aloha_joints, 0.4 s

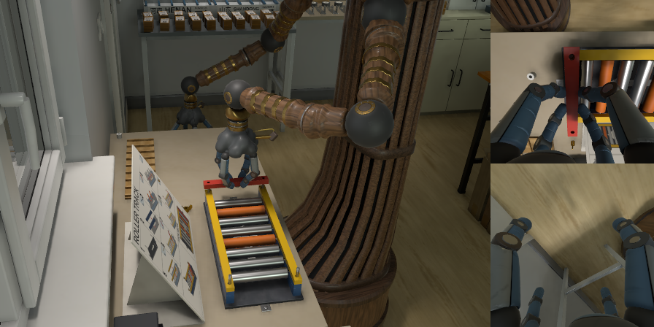R joints 101 46 -112 77 47 -65 -96, 417 -621 559, 0 0 -100, 0 100 0, 195, tips 0 -110 179, 109 0 179, 0 109 179, -109 0 179. L joints 61 74 -109 125 65 -84 13, 508 224 880, 0 0 -100, -57 82 0, 33, tips 0 26 178, 26 -1 178, 1 -26 178, -26 1 178. Torso joints 383. Base. Camera 992 1494 1753, -32 -80 -51, -93 35 3
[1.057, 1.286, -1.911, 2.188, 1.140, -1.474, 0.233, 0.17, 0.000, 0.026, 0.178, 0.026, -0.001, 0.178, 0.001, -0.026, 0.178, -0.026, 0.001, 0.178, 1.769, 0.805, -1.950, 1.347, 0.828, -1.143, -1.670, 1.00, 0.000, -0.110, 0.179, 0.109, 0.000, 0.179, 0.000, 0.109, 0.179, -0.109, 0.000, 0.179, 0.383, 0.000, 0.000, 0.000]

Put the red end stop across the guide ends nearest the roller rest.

[1.058, 1.282, -1.917, 2.187, 1.135, -1.473, 0.237, 0.09, 0.001, 0.017, 0.173, 0.013, 0.008, 0.171, -0.007, -0.015, 0.172, -0.014, -0.006, 0.172, 1.769, 0.805, -1.950, 1.347, 0.828, -1.143, -1.670, 1.00, 0.000, -0.110, 0.179, 0.109, 0.000, 0.179, 0.000, 0.109, 0.179, -0.109, 0.000, 0.179, 0.383, 0.000, 0.000, 0.000]
